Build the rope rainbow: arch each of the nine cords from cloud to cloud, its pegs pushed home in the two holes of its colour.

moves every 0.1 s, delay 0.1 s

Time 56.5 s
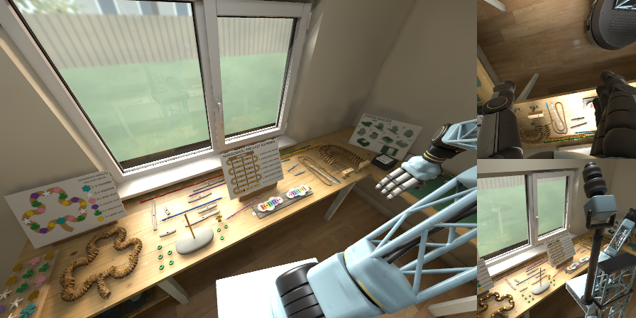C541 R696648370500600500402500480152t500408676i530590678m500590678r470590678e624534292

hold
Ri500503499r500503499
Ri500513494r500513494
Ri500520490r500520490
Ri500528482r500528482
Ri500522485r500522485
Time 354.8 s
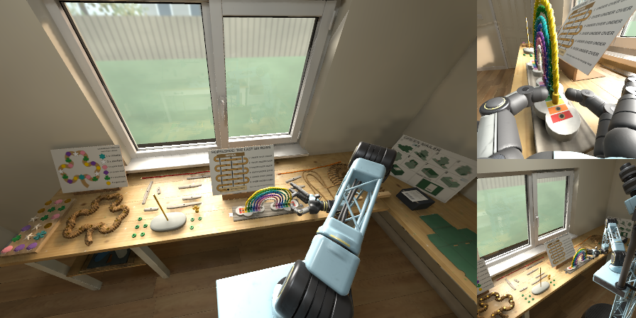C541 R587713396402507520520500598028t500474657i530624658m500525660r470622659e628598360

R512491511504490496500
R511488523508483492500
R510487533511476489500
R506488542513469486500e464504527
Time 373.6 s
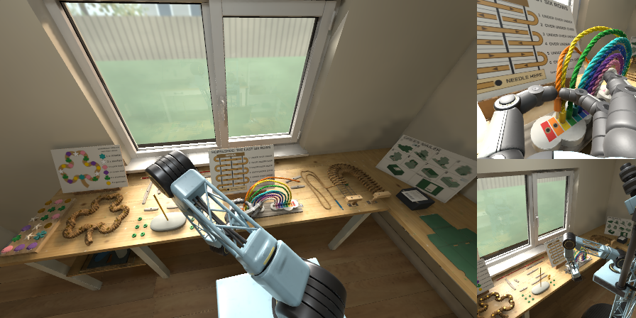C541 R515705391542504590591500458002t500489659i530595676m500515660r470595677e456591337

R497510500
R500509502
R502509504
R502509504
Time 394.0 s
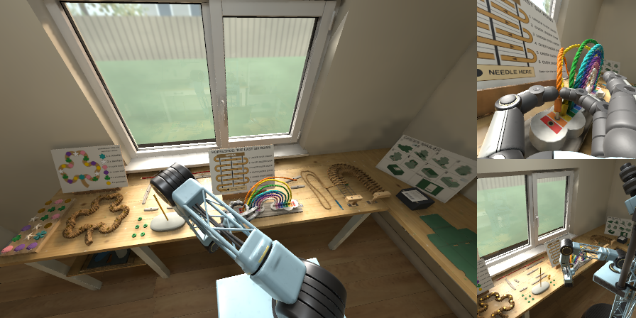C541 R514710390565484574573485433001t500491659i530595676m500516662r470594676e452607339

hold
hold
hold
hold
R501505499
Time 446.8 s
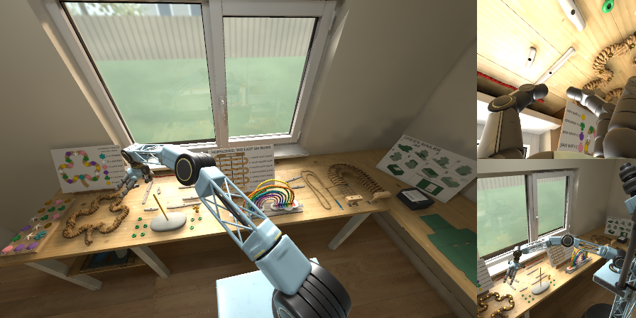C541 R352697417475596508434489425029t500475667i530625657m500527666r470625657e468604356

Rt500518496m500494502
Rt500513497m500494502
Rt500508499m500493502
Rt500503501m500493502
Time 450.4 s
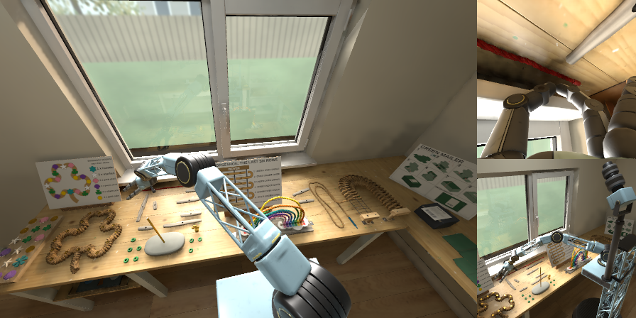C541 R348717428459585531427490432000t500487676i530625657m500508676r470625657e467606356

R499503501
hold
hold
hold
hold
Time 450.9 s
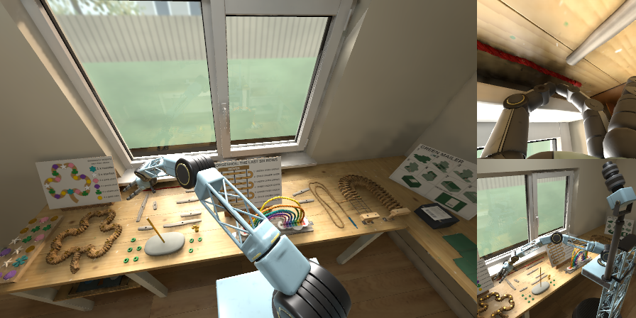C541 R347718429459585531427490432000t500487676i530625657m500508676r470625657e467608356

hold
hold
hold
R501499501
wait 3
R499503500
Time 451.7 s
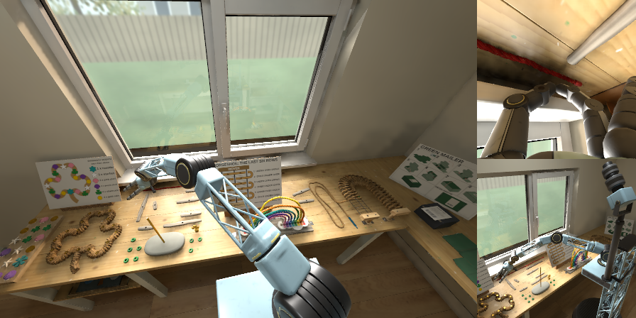C541 R348718429459585531427490432000t500487676i530625657m500508676r470625657e467607356

R499506501
R499509501
R499510502
R500509501
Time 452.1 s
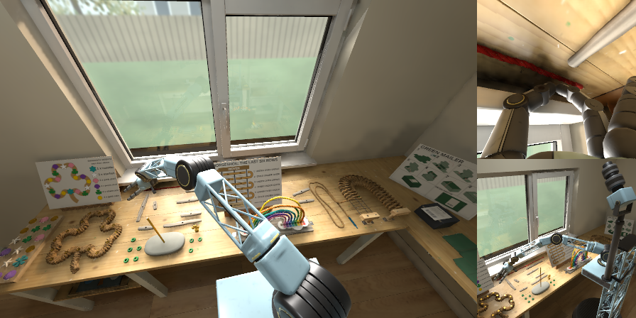C541 R347720429459585531427490432000t500487676i530625657m500508676r470625657e466610356

R500506501
hold
hold
R500502501
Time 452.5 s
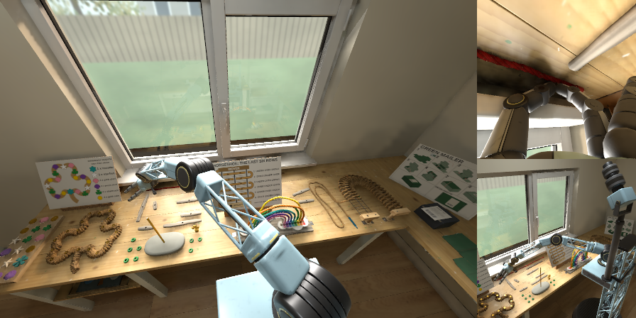C541 R347722429458585531427490432000t500487676i530625657m500508676r470625657e466612356

hold
Rt500501501
R501502501
R503502501
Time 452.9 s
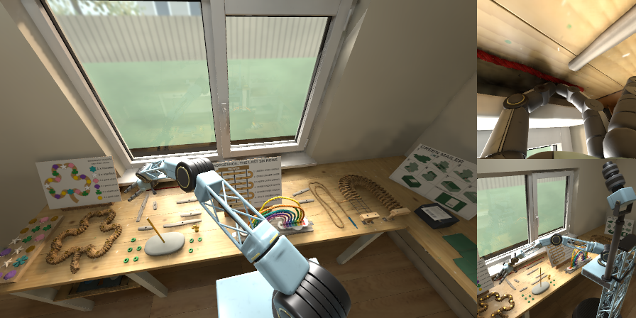C541 R347722429458585531427489432000t500487676i530625657m500508676r470625657e466612356

R505502501t500501500
R511502501t500500499
R516502501
R522502502
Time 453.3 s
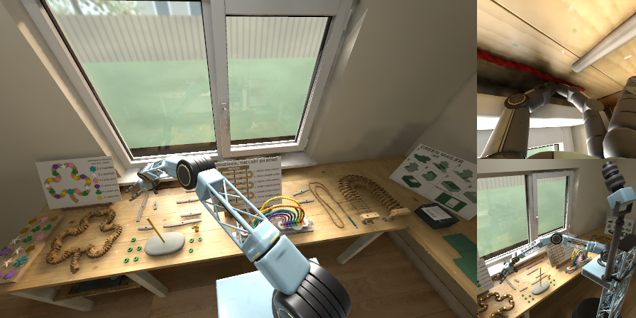C541 R350722430458585532427489432000t500487676i530625657m500509676r470625657e467610357

R525502502
R528502502
R530502501
R529502500499500498500
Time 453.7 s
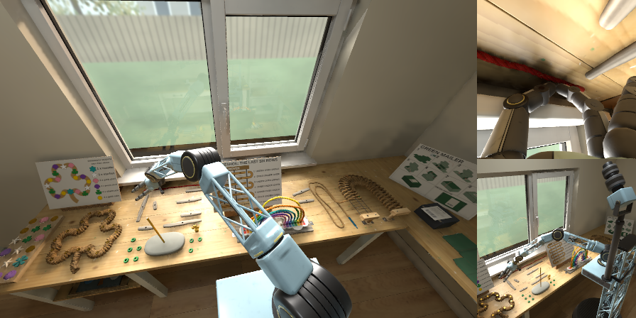C541 R360722431458585532427489432000t500487676i530625657m500509676r470625657e472602359

R529502500498499497500
R529501498496497496500
R529501496495496496500
R528502493495494495500
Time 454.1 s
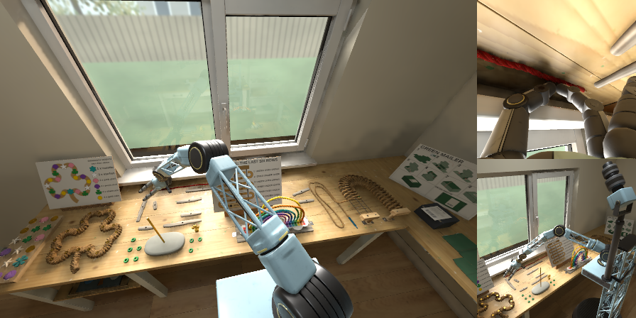C541 R372722430460587528429490431000t500487676i530625657m500509676r470625657e479595362

R527502491495492495500
R527501490495490495500
R527501490495490495500
R524501489496490495500
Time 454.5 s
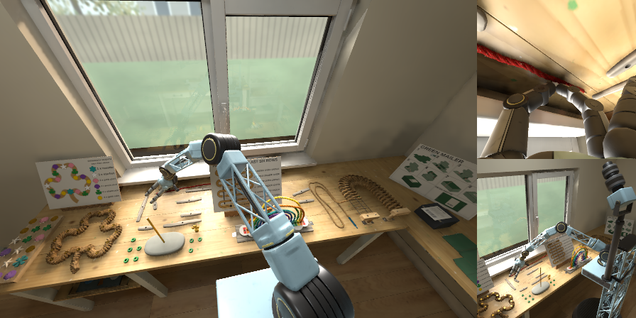C541 R383722426463591518437490423000t500487676i530625657m500508676r470625657e490592369

R520501490496491496500
R515501493497494497500
R511501495498496497500
hold
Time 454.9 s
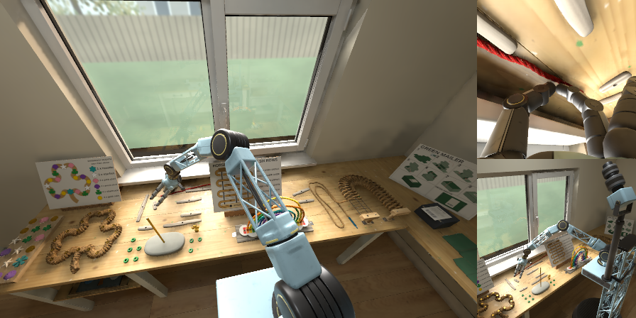C541 R391722423467594511445490417000t500487676i530625657m500508676r470625657e499591373

hold
hold
R501498500t500484501m500520502
R501495500t500470492m500533494
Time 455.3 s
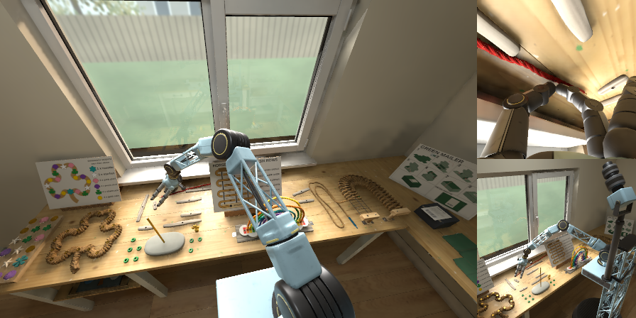C541 R391722423467594510446490417000t500486676i530625657m500508676r470625657e499591373

R500490499500499500500t500475487m500528489
R499486499500498499500t500487482m500513484
R497485498500494497500t500499487m500500489
R495486497500489496500t500504492m500493494
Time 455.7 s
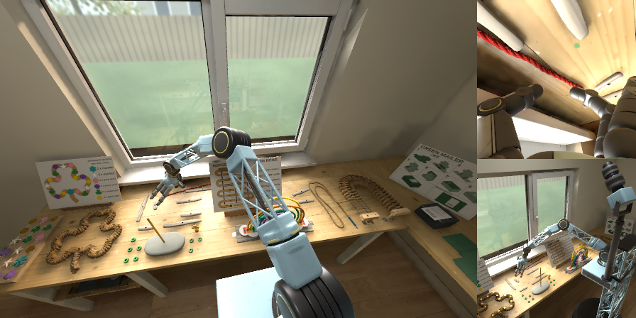C541 R392718422468594509448491415047t500463663i530625657m500534664r470625657e500589373

R493489496501484494500m500491498
R492493494502480491500t500502499m500494499
R490496493502477490500t500503501m500495500
R489498493501476490500t500505502
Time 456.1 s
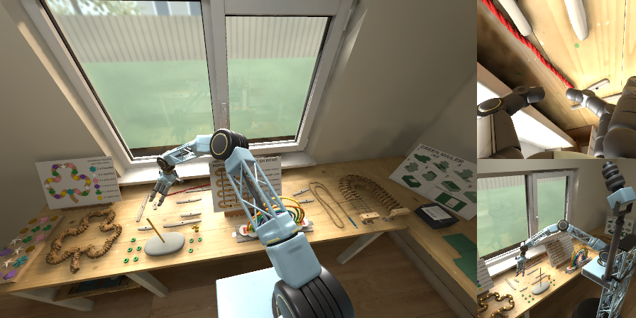C541 R389714420477597504470497405035t500468657i530625657m500526660r470625657e498592373

R491501496500475491500t500500501m500496499
R491503496499475491500t500501499i500497502m500492497r500495504
R491507498499475491500t500502500i500499500m500499500r500501500
R491508498499476492500m500499500r500501500
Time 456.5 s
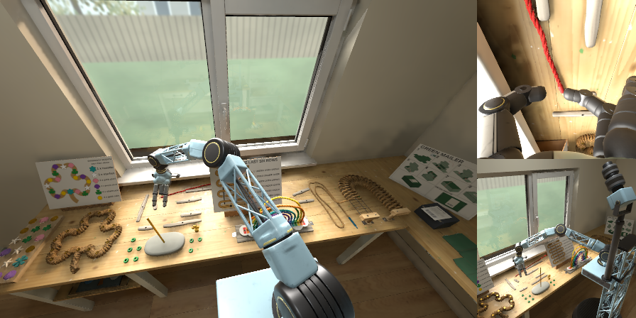C541 R385714418490599498507498400027t500470657i530623659m500521659r470623659e490601372

R492509499499478493500t500503501i500502498m500504502
R493507499499481494500t500502500i500502499m500503501
R494505499499486496500
R497504499499491497500
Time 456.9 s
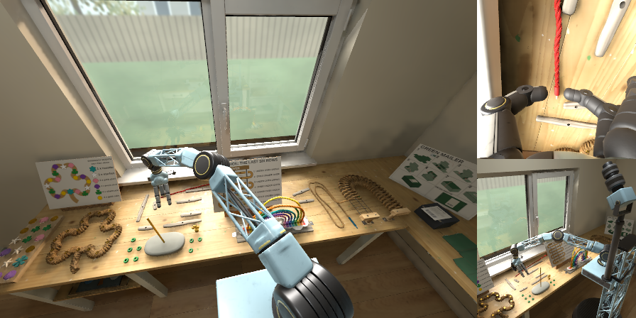C541 R382718417501600494538494408027t500473658i530625656m500523660r470624658e480614368

R499502499500495498500r500501499
hold
R500499500
Rr500502498
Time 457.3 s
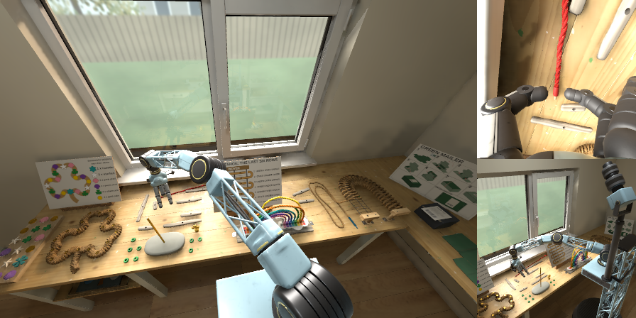C541 R382718417503600494544493410027t500473658i530625657m500524660r470623658e476618366

R500500500t500502500m500498500r500502498
R500503499500501500500t500501500m500499500
R500508499500502501500t500504499i500498501m500494498r500500499
R501514498500502501500t500501500i500499500m500499500r500502498
R501517498500502500500i500500499m500499500
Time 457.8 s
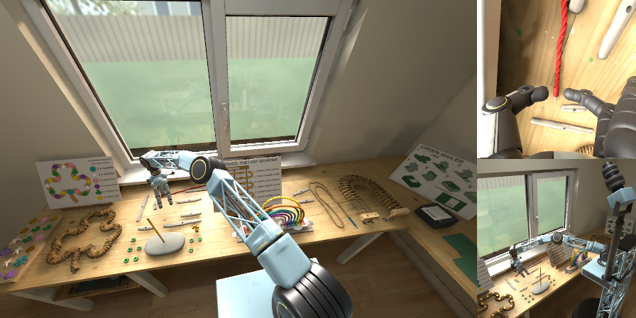C541 R381720417503600494542493410024t500475658i530624657m500522660r470622659e476618366

R501516498500502500500t500504498i500498502m500493497r500502498
R500515499t500501500i500502499m500499500r500504496
R501510500i500501500m500499500
R500507500t500504499i500496503m500495499r500502498
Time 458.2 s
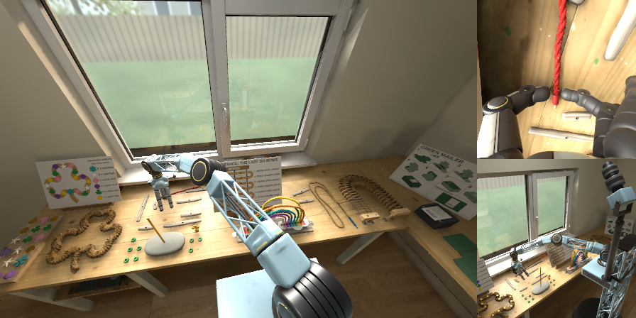C541 R382728416502600493540493409017t500477657i530624657m500518658r470620661e476622366

Rt500501501i500500499m500502501r500505496
Ri500501499
Rr500505496
Rt500498502r500504496
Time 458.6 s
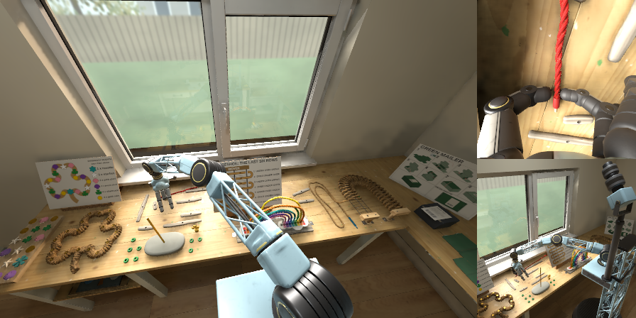C541 R382728416502600494540493409015t500479657i530623658m500518659r470621660e476623366

Rt500500501m500499500
Rt500504501m500496501
Rr500501499
Rt500504501m500495501
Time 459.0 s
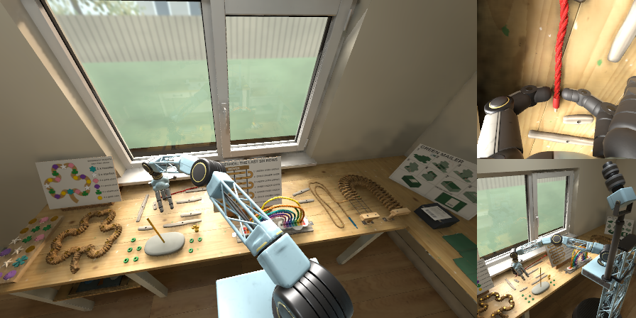C541 R382728417502600494540494409016t500479657i530625657m500519660r470624657e476622367

Rt500503501m500495500
Rt500503501m500494500
Rt500503500m500494499
Rt500504500m500494499
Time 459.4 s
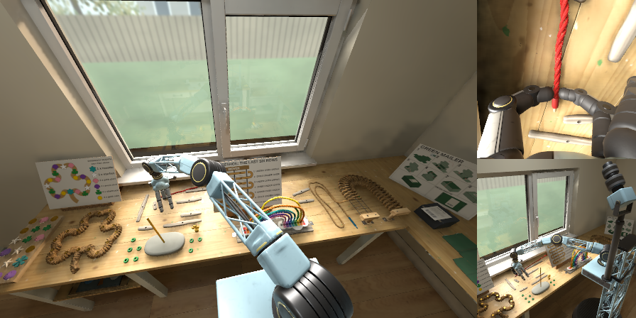C541 R382728417502600494540494409007t500483658i530625657m500514661r470625656e476622367

Rt500502499i500499501m500494497r500499501
Rt500508495i500495504m500484490r500494505
Rt500514491i500493506m500475483r500493506
Rt500516490i500493506m500473481r500493506
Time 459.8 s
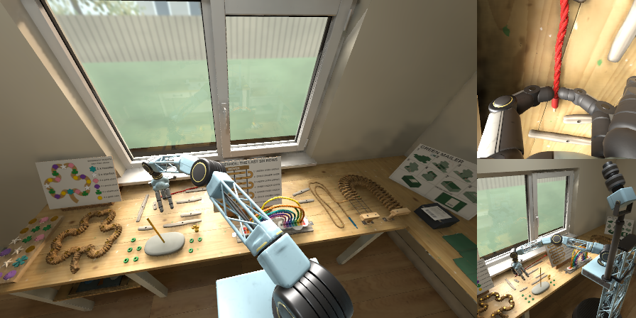C541 R382728417502600494540494409005t500484658i530624658m500512661r470624658e476622367

Ri500492506r500492506
R500499499i500492506m500476483r500492506
R500495500t500515491i500492506m500476483r500492506
R500488500i500492505r500492505
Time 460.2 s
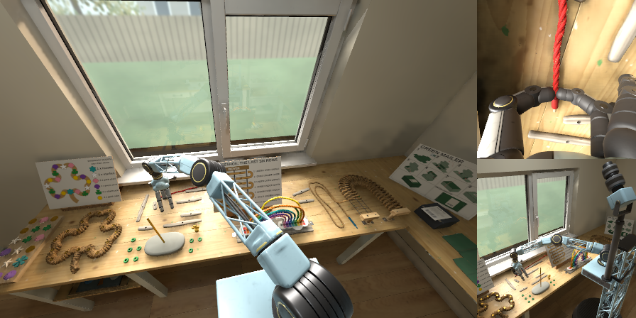C541 R382728416502600494540493409001t500485657i530614665m500509660r470614665e476622366

R501481500t500515491i500492505m500475483r500492505e504489502
R501474500i500493504r500492505e505487503
R501472500i500492504r500492505
R500476500t500516491r500493504
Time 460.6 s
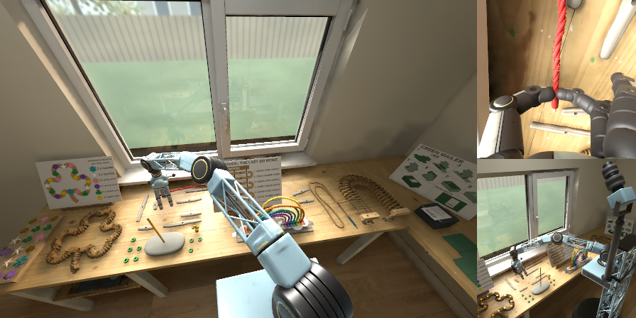C541 R382721416502600494540493409000t500486657i530605671m500509660r470605671e477618367

R500483500i500494503r500496502
R500493500i500494503
Rm500474482r500498500
Rt500516490r500498501
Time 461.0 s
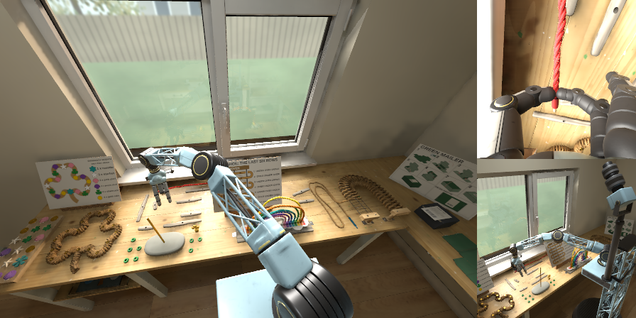C541 R382714416502600494540493409000t500486657i530597676m500510660r470599675e478614367

Rr500497501
Rr500497501
hold
hold
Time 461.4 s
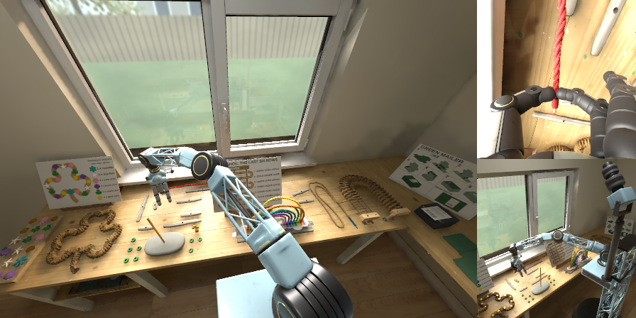C541 R382714416502600494540493409000t500486657i530595676m500510660r470595676e478614367

hold
hold
hold
R501493501
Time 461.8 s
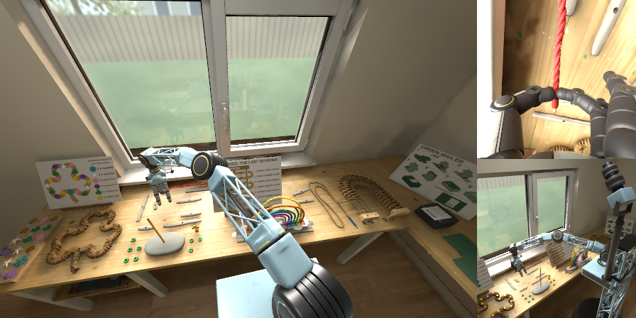C541 R382714416502600494540493409000t500486657i530595676m500510660r470594676e478614367

R501484502501499500500
R501472502502499501500
R502464502503498501500
R503456504503498501500
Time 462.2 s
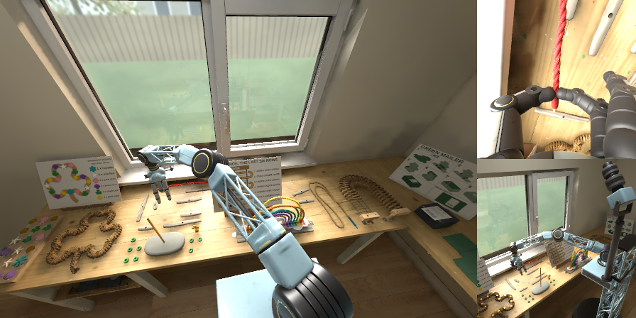C541 R382708417502600495541495409000t500486657i530595676m500510660r470594676e479609367

R505452504503498502500
R507450504503499502500
R509449504504499502500
R509450504504499503500
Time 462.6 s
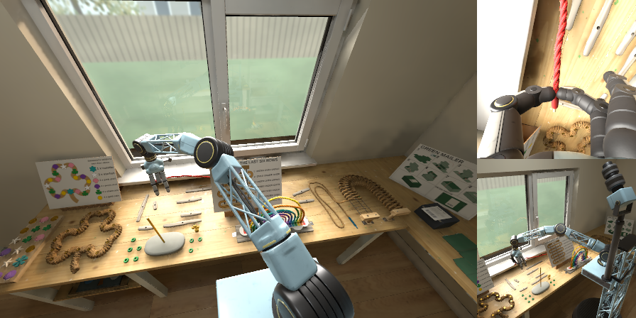C541 R384688419499600500543501410000t500486657i530595676m500510660r470594676e485594366

R511450504504500504500e523465499
R513450505503501504500e525468498
R514451505503501503500e523469495
R513451504504500503500
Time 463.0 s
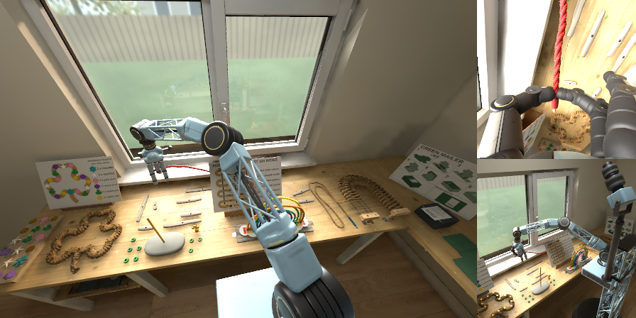C541 R388667421494600506543509410000t500486658i530595676m500510660r470594676e495579365

R514451505504500503500
R515451505503500504500
R515451505503500504500
R515452505503500503500
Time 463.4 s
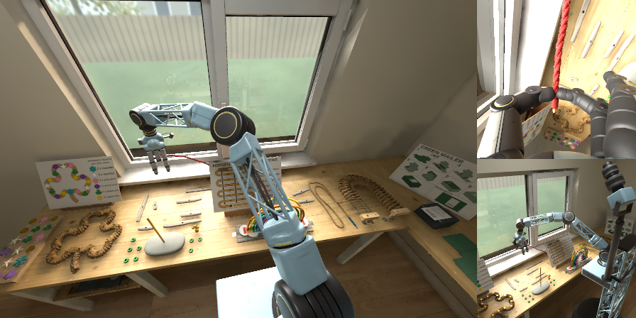C541 R394646423488599512542516411000t500486658i530595676m500510660r470594676e504565361

R515451505503500503500
R515452505502500503500
R515452504502501503500e518482492
R515455504502501502500
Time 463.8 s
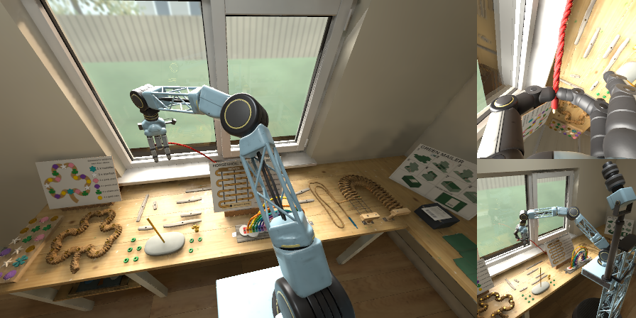C541 R400625425483597516541522412000t500486658i530595676m500510660r470594676e513555357

R515458504502501502500
R514460503502501502500
R512462501502501501500
R511464500
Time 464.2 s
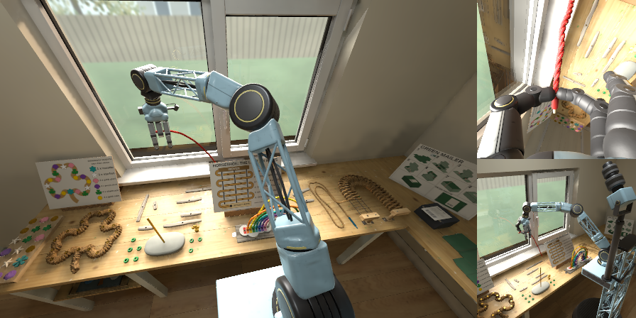C541 R407604427480596520539527412000t500486658i530595676m500510660r470594676e520547352

R511465499501501501500
R511464496500502501500
R510464494500502500500
R507466491500502499500
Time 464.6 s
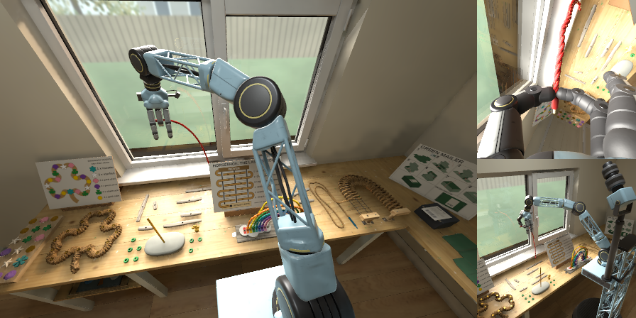C541 R411589426479595521536528411000t500486658i530595676m500510660r470594676e521542348

R507468489499502499500
R507467486498503499500
R506468482498503499500
R504472479497503499500
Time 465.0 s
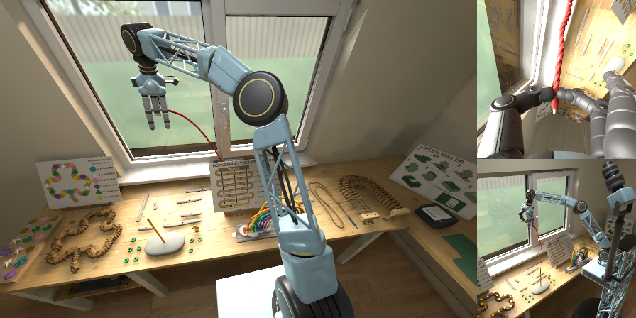C541 R414576422480596521534527410000t500486658i530595676m500510660r470594676e521539344

R504474476497503499500
R504478473496503498500
R503482472496502498500e500494491
R502487474497502498500e502495493
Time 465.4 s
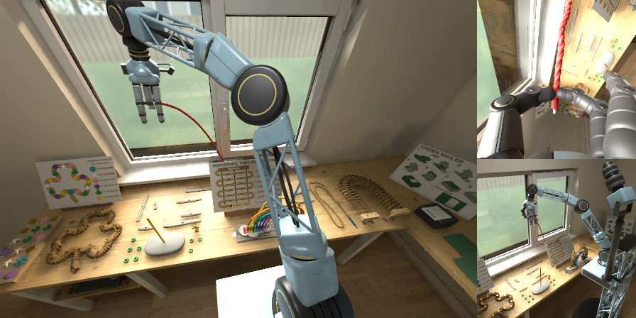C541 R416565411482597518530522407000t500486658i530595676m500510660r470594676e520536339

R503491479497502499500e502495493
R502494484
R501496489498501499500
hold
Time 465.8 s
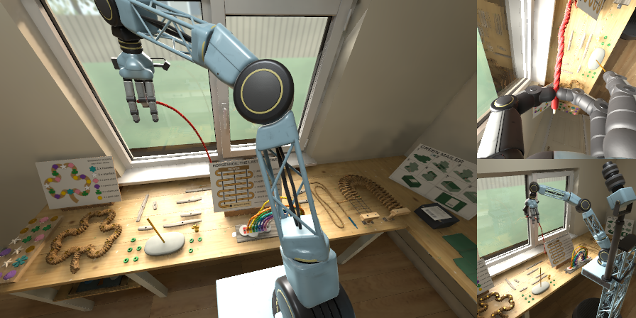C541 R417561402484598515528519406000t500486658i530595676m500510660r470594676e522533336

hold
hold
hold
hold
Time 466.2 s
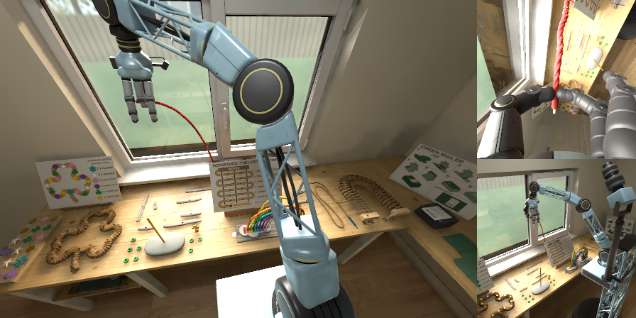C541 R417561401485598513528517405000t500486658i530595676m500510661r470594676e521533335

hold
hold
hold
hold
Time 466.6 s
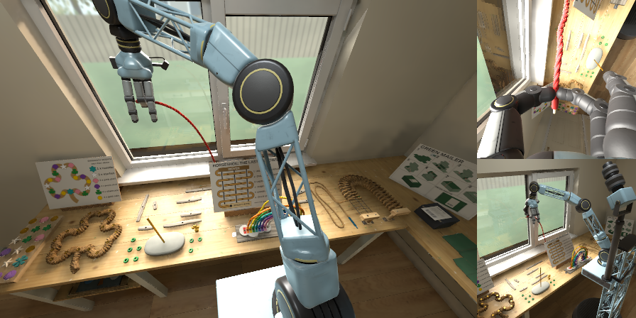C541 R417561401485598513528517405000t500486658i530595676m500510661r470594676e521533336

hold
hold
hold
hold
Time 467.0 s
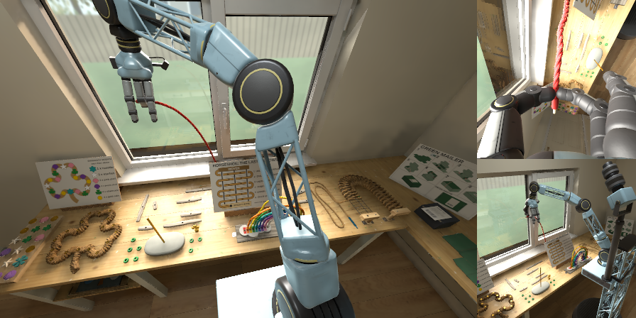C541 R417561401485598513528517405000t500486657i530595676m500510661r470594676e521533335

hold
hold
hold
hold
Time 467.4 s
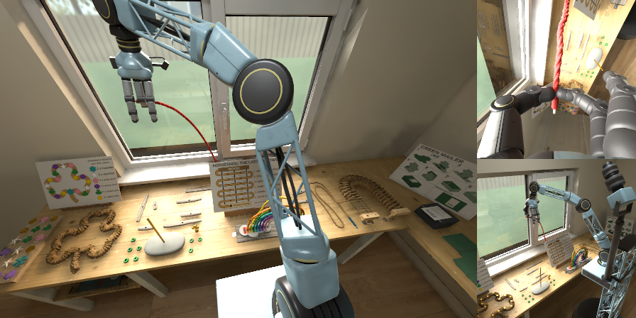C541 R417561401485598513528517405000t500486657i530595676m500510661r470594676e521533335

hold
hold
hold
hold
